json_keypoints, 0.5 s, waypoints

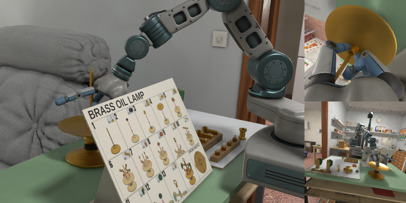R 610 232 122, 33 36 -87, -85 51 -11, 19, tips 0 -32 158, -23 0 98, 0 6 152, -126 0 136. Base. Camera -136 1074 498, 52 -81 -26, -84 -55 4
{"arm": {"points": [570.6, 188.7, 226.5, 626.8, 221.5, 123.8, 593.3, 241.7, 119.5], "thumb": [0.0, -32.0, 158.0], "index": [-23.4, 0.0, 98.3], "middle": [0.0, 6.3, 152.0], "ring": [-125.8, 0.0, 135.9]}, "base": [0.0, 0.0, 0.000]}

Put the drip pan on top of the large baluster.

{"arm": {"points": [570.0, 188.5, 227.1, 641.7, 212.0, 126.5, 577.7, 250.7, 118.1], "thumb": [0.0, -61.3, 159.1], "index": [-23.4, 0.0, 98.9], "middle": [0.0, 15.6, 151.6], "ring": [-125.7, 0.0, 136.1]}}
